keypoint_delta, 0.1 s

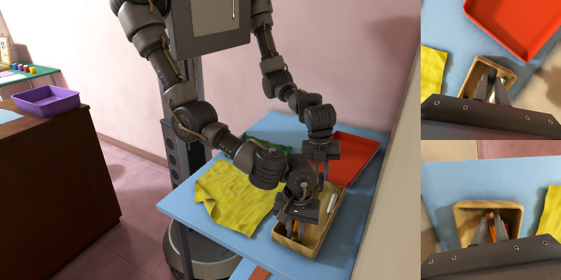R 196 598 503, 5 100 -2, -91 5 42, 16. L 332 549 697, 14 99 -6, 91 -15 -38, 16. Base. Camera 623, -3 49 87, 100 7 0

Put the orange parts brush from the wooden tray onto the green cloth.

R500484501486501507516500494 L485498548480503507510497496 B500500500
